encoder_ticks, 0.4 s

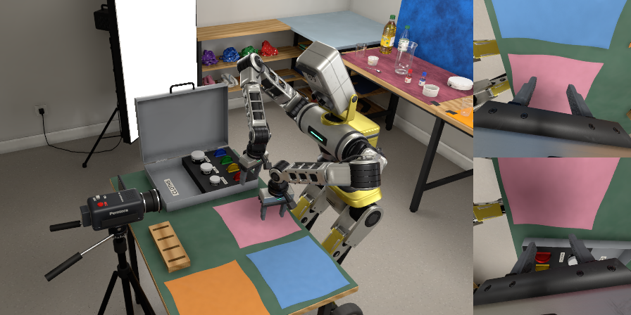R joints 136 10 -129 115 -58 61 -28, 353 -70 120, 5 -17 -98, 96 29 0, 64. L joints 124 40 -127 120 -69 59 146, 367 130 94, -2 -16 -99, 98 -17 1, 60. Torso joints 314. Base. Camera 1070 1170 1130, -39 -74 -54, -89 45 3
3592,2161,578,3354,1392,2748,1725,64,3456,2508,602,3415,1268,2715,3705,60,314,0,0,2048

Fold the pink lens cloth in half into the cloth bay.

3540,2105,544,3293,1412,2715,1859,61,3447,2495,587,3411,1254,2684,3804,60,314,0,0,2048
